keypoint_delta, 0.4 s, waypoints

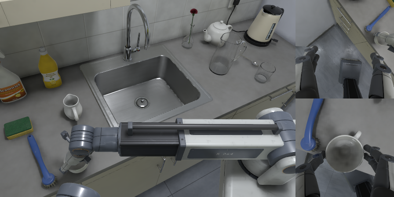R -184 778 354, -23 95 19, 62 -1 78, 92, tips 0 -55 146, 12 54 147, -12 53 146. L -155 582 98, -34 94 7, 21 0 98, 126, tips 0 75 145, 12 -74 147, -12 -74 147. Camera 1003, 7 76 65, 100 -9 0

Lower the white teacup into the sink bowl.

R500499500508501510492501490t500505500i500491500m500492501
